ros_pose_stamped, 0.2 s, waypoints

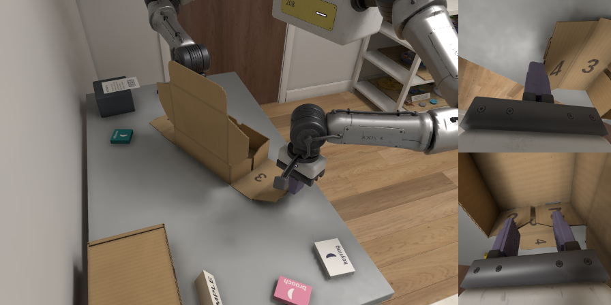R 480 -20 79, 1 0 -100, 99 15 1, 52. L 428 338 57, 0 1 -100, 13 -99 -1, 0. Base. Camera 884 670 633, -46 -60 -66, -80 60 1
right_pose: {position: {x: 0.4798, y: -0.0204, z: 0.0791}, orientation: {x: 0.652, y: 0.759, z: 0.003, w: 0.006}}
right_gripper: {position: 0.0523}
left_pose: {position: {x: 0.4285, y: 0.3385, z: 0.0568}, orientation: {x: -0.998, y: -0.065, z: 0.000, w: 0.004}}
left_gripper: {position: 0.0000}
base: {forward: 0.0000, left: 0.0000, turn_left: 0.000}

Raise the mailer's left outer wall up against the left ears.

right_pose: {position: {x: 0.4761, y: -0.0217, z: 0.0653}, orientation: {x: 0.651, y: 0.759, z: -0.001, w: 0.000}}
right_gripper: {position: 0.0537}
left_pose: {position: {x: 0.4265, y: 0.3376, z: 0.0608}, orientation: {x: -0.998, y: -0.062, z: -0.001, w: -0.001}}
base: {forward: -0.0001, left: 0.0000, turn_left: 0.000}
